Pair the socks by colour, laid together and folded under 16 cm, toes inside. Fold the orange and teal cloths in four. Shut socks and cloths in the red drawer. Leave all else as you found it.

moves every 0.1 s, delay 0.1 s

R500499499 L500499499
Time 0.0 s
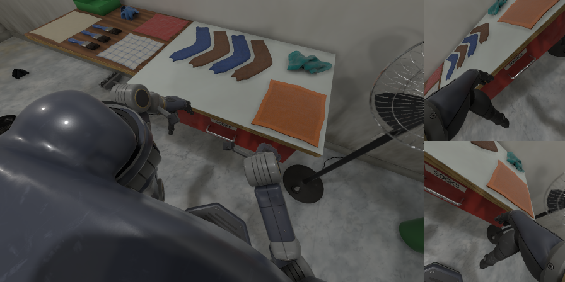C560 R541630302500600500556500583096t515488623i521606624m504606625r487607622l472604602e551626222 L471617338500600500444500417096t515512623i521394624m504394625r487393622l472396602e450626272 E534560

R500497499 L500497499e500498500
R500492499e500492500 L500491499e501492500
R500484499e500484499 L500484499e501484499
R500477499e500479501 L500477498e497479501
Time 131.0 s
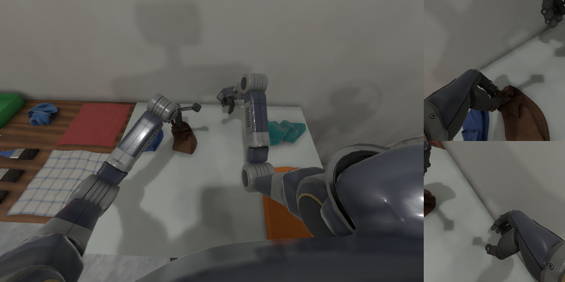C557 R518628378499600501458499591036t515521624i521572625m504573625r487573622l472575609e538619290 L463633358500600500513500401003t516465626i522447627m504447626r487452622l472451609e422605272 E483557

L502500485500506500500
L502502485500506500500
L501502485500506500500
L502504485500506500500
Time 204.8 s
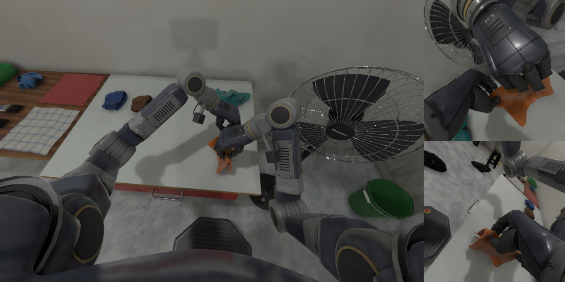C557 R514616310498600500400498507004t516541622i521559625m504560625r487556622l472556609e557622264 L514616336502600500400502504006t517460623i522439626m504440625r487445621l472444610e428596302 E505557

hold
hold
hold
hold
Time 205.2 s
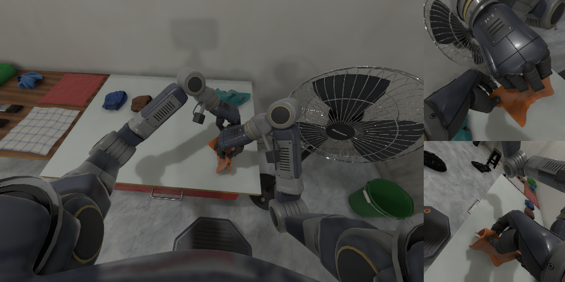C557 R514616310498600500400498507004t516541622i521559625m504560625r487556622l472556609e557622264 L514616336502600500400502504006t517460623i522439626m504440625r487445621l472444610e428596302 E505557

hold
hold
hold
hold
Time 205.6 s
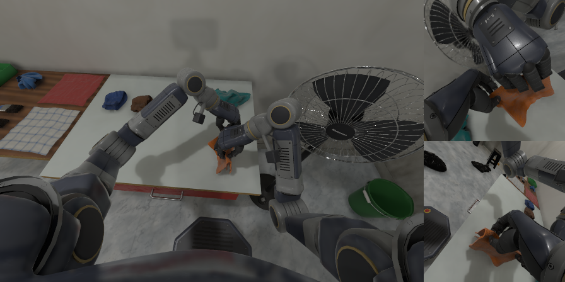C557 R514616310498600500400498507004t516541622i521559625m504560625r487556622l472556609e557622264 L514616336502600500400502504006t517460623i522439626m504440625r487445621l472444610e428596302 E505557

hold
hold
hold
hold
hold
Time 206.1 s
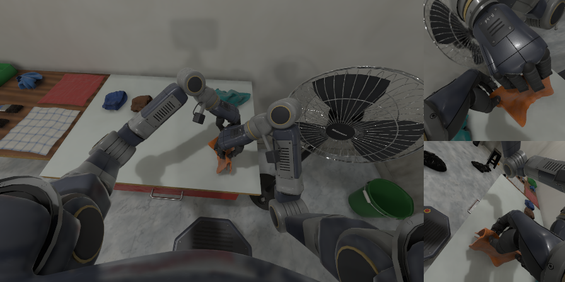C557 R514616310498600500400498507004t516541622i521559625m504560625r487556622l472556609e557622264 L514617336502600500400502504006t517460623i522439626m504440625r487445621l472444610e428596302 E505557

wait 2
R500500498500500499500 L500500500500500498500
L500500500500500496500
R500500499500500498500e505498504 L500500500500500494500e495506493
R500501499500500496500e507497506 L499500500500500491500t501483493
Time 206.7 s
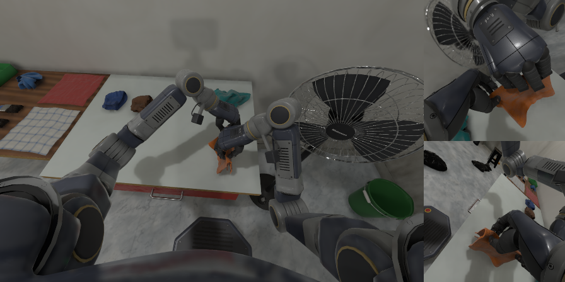C557 R514617309499600500400499507004t516541622i521559625m504560625r487556622l472556609e557622264 L515617335505600500400505504006t517460623i522439626m504440625r487445621l472444610e428598301 E505557

R500501499500500495500e508496507 L499501500500500488500
R500501499500500494500e508496508 L499502500500499486500
R500501499499500494500e509495509 L499502500499500484500
R501502499499500494500e510494510 L500502499499500483500
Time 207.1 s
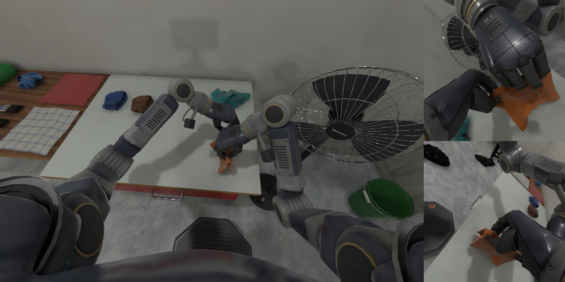C557 R514617310508600500401508507004t516540622i521559625m504560625r487556622l472556609e560621267 L515617335523597499403523503005t517460622i522439626m504440625r487445621l472444610e425604295 E505557

R501502499500500493500e510494510 L500503500499500482500
R501502499500500493500l501499500e509493511 L500502500500500482500r500501500
R501501499500500493500e509492511 L499503500500499482500
R500501499500500493500e509492511 L499503500499499483500
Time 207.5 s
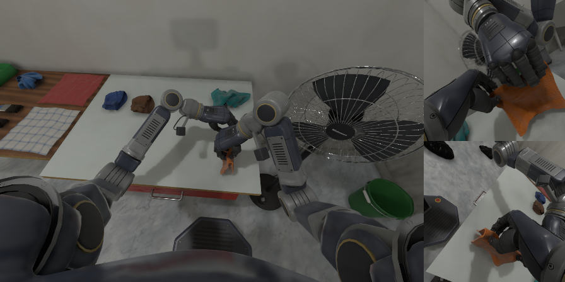C557 R515618310518598499402518507004t516540622i521559625m504560625r487555622l472556609e564618271 L516618336548588498412548504005t517460622i522439626m504440625r487446621l472444610e426612284 E505557

R500502499499500493500 L500503499499500484500
R501502499499500494500e507493509 L501502499500500485500i498514495
R501501499500500495500 L500502499500500487500
R501500499500500496500e506494507 L500502499500500490500
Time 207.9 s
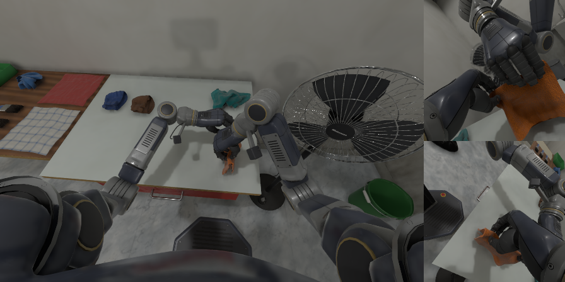C557 R516619310527596498404527506004t516540623i521558625m504559625r487555622l473556609e567615276 L517619336567574498426567502005t517459622i522439626m504440625r487446621l472444610e429618276 E505557

R500500498e505495505 L501501499500500493500
R500500499500500499500 L501500499500500495500
R500500499500500499500 L500500499
hold
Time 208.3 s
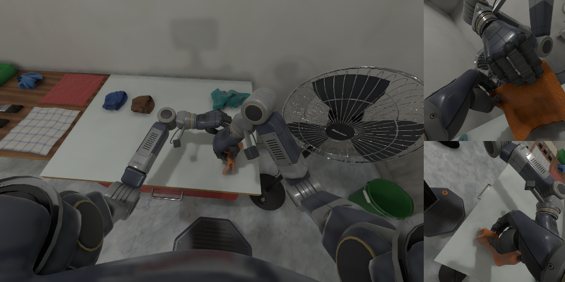C557 R516619310530595498405531506004t516540623i521558625m504559625r487555622l473556609e569613278 L517619336574567498433574502005t517459622i522439626m504440625r487446621l472444610e431620272 E505557

hold
hold
hold
hold
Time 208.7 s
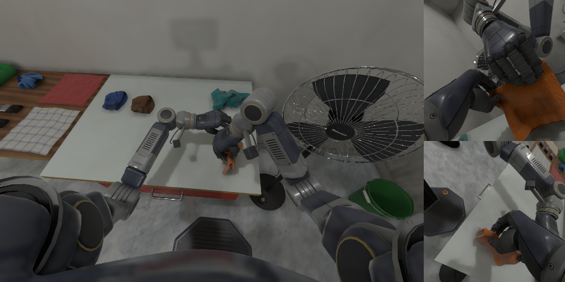C557 R516619310531595498405531506004t516540623i521558625m504559625r487555622l473556609e569613278 L517619336574567498433574502005t517459622i521439626m504440625r487446621l472444610e431620272 E505557

hold
hold
hold
hold
hold
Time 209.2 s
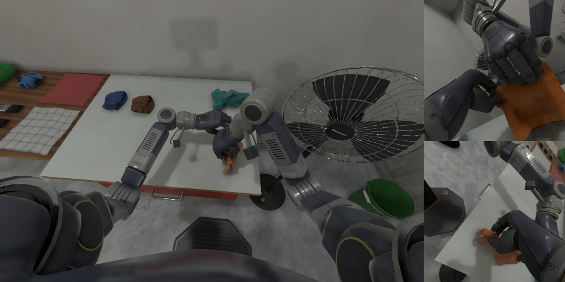C557 R516619310531595498405531506004t516540623i521558625m504559625r487555622l473556609e569613278 L517619336574567498433574502005t517459622i521439626m504440625r487446621l472444610e431620272 E505557

hold
R499501498 L499501499
R497503499e504498502 L497503499
R494505499e506497503 L494505500
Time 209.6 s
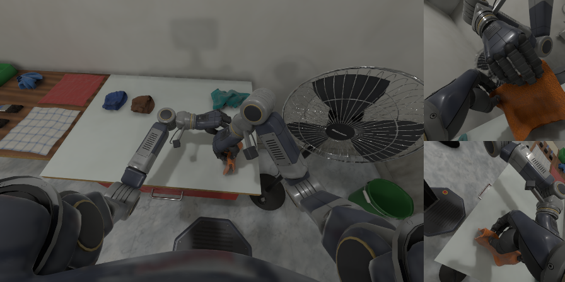C557 R516620310531595498405531506004t516540623i521558625m504559625r487555622l473556609e569613278 L517620335574567498433574503005t517459622i521439626m504440625r487446621l472444610e431620272 E505557

R492506499e504497503 L492506500
R491507499e502498502 L490507500
R490508499e502498502 L489508500
R489507500e501497504 L489507500
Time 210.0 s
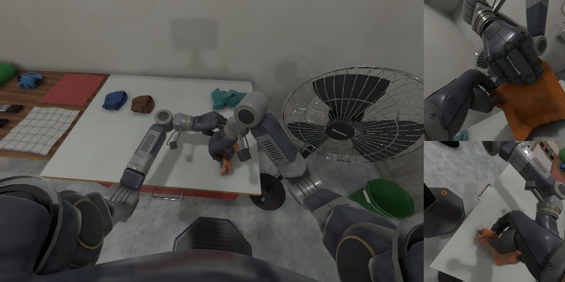C557 R512623310531595498405531506004t516540623i521558625m504559625r487555622l473556609e571612279 L513623336574567498433574503005t517459622i521439626m504440625r487446621l472444610e431621271 E505557

R488506500e500496505 L488506500
R486506500e497497505 L486506501
R485507499 L485506501
R484507499 L485507500
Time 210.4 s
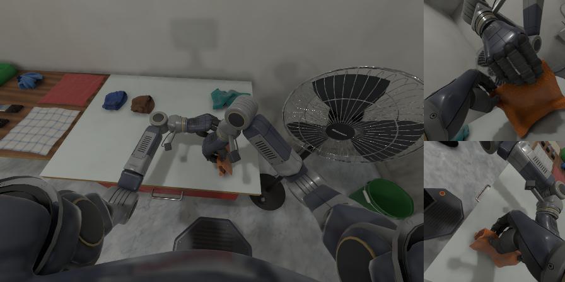C557 R506626310531595498405531506004t516540623i521558625m504559625r487555622l473556609e570611281 L507626336574567498433574502005t517459622i521439626m504440625r487446621l472444610e430621269 E505557

R485507500 L485507500
R485508500 L485508501500500501500
R486509499 L485509501500501502500
R486510499500500502500 L486509500500501503500
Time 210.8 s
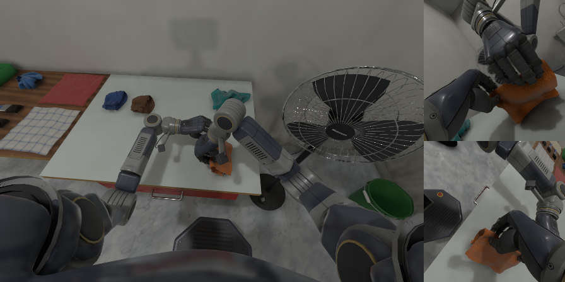C557 R500629311531595498405531506004t516540623i521558625m504559625r487555622l473556609e567611282 L501629337574567498433574502005t517459622i521439626m504440625r487446621l472444610e429621268 E505557

R486511500 L487510500500500504500
R487511499501500502500 L487510500500500505500
R487511499501500502500 L488510500500500506500
R488511499500500503500 L489510500500500507500
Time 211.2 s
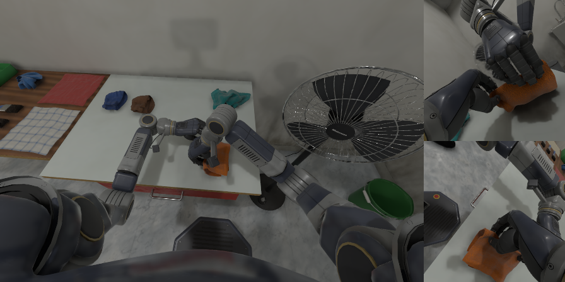C557 R494634311529596498404529506004t516540623i521558625m504559625r487555622l473556609e565612282 L494634337569572497428570503005t517459622i521439626m504440625r487446621l472444610e428621268 E505557

R490510500500500503500 L489510501501500507500e492497502
R491509500 L490509501501500507500e492496502
R490509499501500502500 L491508500500500507500
R490509498501500503500 L492507499500500508500
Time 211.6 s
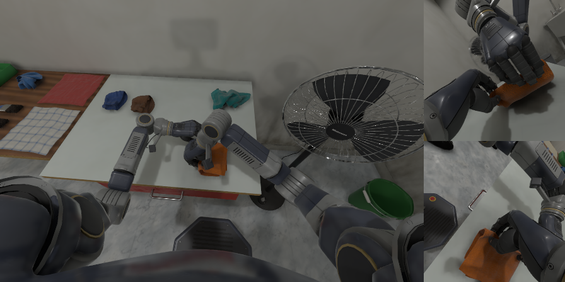C557 R489639312526597498404526506004t516540623i521558625m504559625r487555622l473556609e563613280 L489639338562579498421562503005t517460622i521439626m504440625r487446621l472444610e425620268 E505557

R491509499500500504500 L492508500501500509500t501483493
R492509500500500504500t502517493e496506493 L492508500501500509500
R493509499500500503500 L493507500500500509500
R493507499501500503500 L494506500500500508500
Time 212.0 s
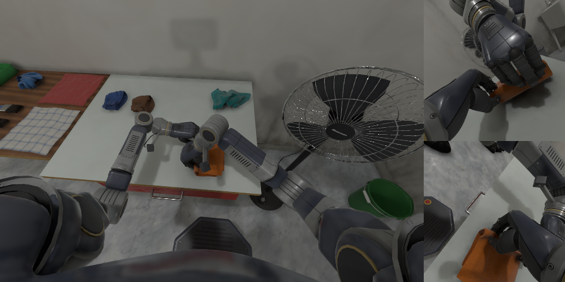C557 R484643312521598498402521506004t516540623i521558625m504559625r487555622l473556609e561614278 L485643338551586498414551503005t517460623i521440626m504441625r487446621l472444610e424619269 E505557

R494505499 L495505500501500507500
R496504499500500502500 L497503500501500505500
R498503499 L498502500500500504500
hold
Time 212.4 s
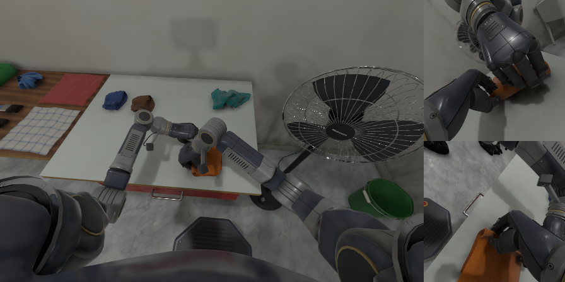C557 R482645312518598499402518507004t516540623i521558625m504559625r487555622l473556609e561615277 L483645338543590499410543504005t517460623i521440626m504441624r487446621l472444610e423619269 E505557

hold
hold
R500500498500500501500t501515494i499490497r500499500l500501500 L501500499500500503500t501484494i499512496m500506499
R500501498500500502500t500507498i500494499m500496499r500501500l500503500 L501500499501500506500t500492498i499508498m500503500r500498500l500498500
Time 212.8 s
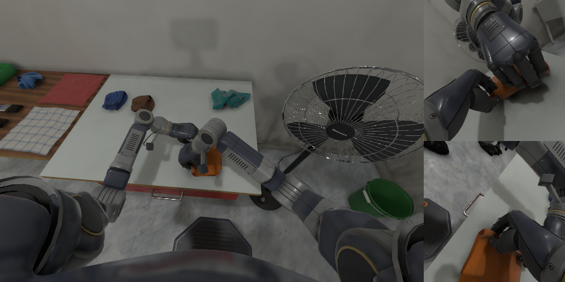C557 R482645312518598499402518507004t516540623i521558625m504559625r487555622l473556609e561616277 L483646338542591498409542503005t517460623i521440626m504441624r487446621l472444610e422618269 E505557

R500502499500500503500t499498501i500499500m500499500r500503500l500505500 L500500500501500508500t499501500i500503499m500501500r500495500l500495500
R499502499t499491501i500505500m500504500r501508499l500506500 L500500500500499509500t498508501i500498500m500496500r500491500l501494499
R499501499500500502500t499483501i500513500m501512500r501512499l500511500 L500500499500500507500t498516500i500489499m500487500r500486500l500490500
R498500499501500502500t500482500i500514499m501513499r501511499 L499500499501500505500t498516500i499487499m501485500r500488500l500491500
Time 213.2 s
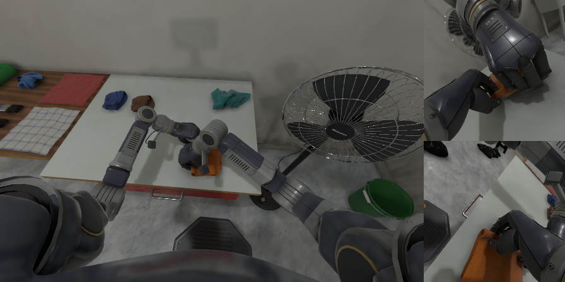C557 R481646312514599499401515506013t515534624i521561625m504562625r488561621l473562609e561616275 L482646338531595499405531503014t516467624i521438626m504439625r487439621l473439609e421618271 E505557

R498499500501500502500t500490500i500507500m500507500r500508500l500509500 L499500499501500504500t499510500i500491500m500491500l500491500
R497499500500500502500t500499500i500501500m500501500 L499499499500500504500t500502500i500498500m500499500l500494500
R497499500500500502500r499501501 L498499499500500504500t501498500i500502500l500496500
R498499500500500502500m500499500 L498499499500500503500i500502500
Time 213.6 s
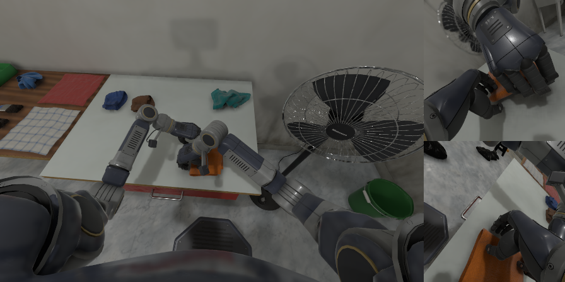C557 R479646312511599499401511506035t515522624i521571625m504571625r488571621l473572609e561617275 L481646338525597499403525503036t514479624i521428625m504428625r487429621l473428609e421617272 E505557

R499500499500501502500 L498499499500500503500
R500499499501501502500t500496500i500505500m500505500r500505500l500506500 L498499499500500503500t500505500i500495500m500495500r500495500l500494500
R501495499501502502500t500495500i500506500m500506500r500506500 L497495499500498503500i500494500r500494500
R502491499501504502500l500505500 L497491500500496503500
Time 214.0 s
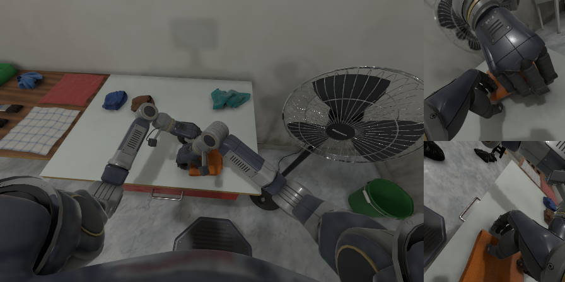C557 R479646312509600499401509507037t515521624i521573625m504573625r487574622l473576609e561618273 L480646338520598499402520503038t515480624i521427625m504426625r487427622l472424609e420616272 E505557

R503485498500506502500 L496485500500493503500e495497499
R504480498500508502500 L496481500500491503500m500499500e494498498
R504478499501509502500 L496479500500490502500
R504479499500509502500 L497479500500490502500
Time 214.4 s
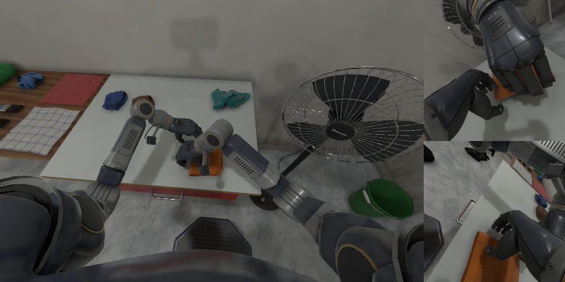C557 R480639312505600499402505518044t515518624i521576625m504577625r487577622l473579609e562618272 L478639339516599501402516492044t515482624i521424625m504424625r487423621l472422609e418616271 E505557

R504483499500508501500 L498483500500492502500
R503489499500505501500 L499488500500495501500
R501494499 L499494499500497500500
R501498500500501500500 L500498499
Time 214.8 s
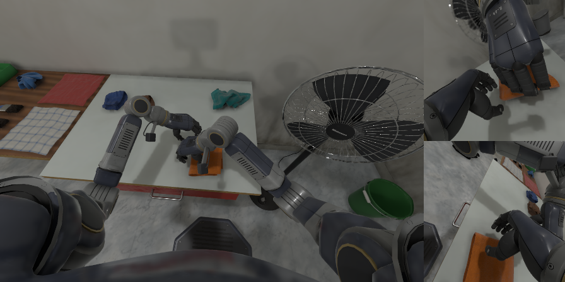C557 R481633312503600499404503527044t515518624i521577625m504577625r487577622l473579609e562618272 L476633339514599503403514482044t515482624i521424625m504423625r487423621l472422609e418616271 E505557

hold
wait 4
R501500498
hold
L501499499
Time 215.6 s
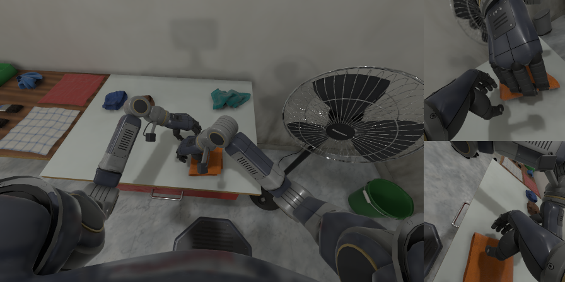C557 R481633312503600499404504528044t515518624i521577625m504577625r487577622l473579609e562618272 L476633339514599503403514481044t515482624i521424625m504423625r487423621l472422609e418616271 E505557

hold
hold
B503502500
B511507500
B523514501
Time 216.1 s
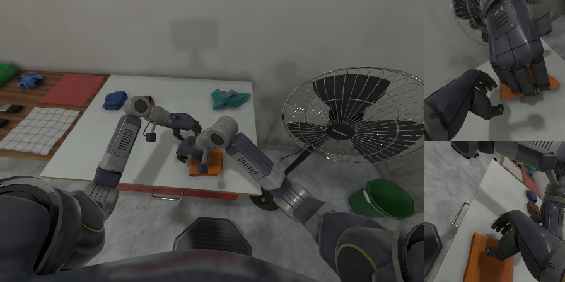C557 R481633312503600499404503528044t515518624i521577625m504577625r487577622l473579609e562618272 L476633340514599503403514481044t515482624i521424625m504423625r487423621l472422609e418616271 E505557

B535521502
R498501504 B544527502
B549531502
B551532502
